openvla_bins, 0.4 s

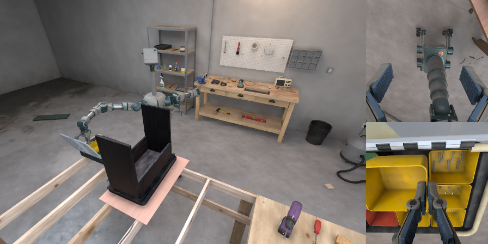R -904 204 1745, 3 87 50, -91 -19 38, 2. L -63 -51 1844, 0 85 53, -91 21 -35, 96. Base. Camera 2076, 0 -85 -52

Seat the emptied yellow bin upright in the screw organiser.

129 135 132 127 128 129 0 128 128 128 128 128 128 255 128 128 128
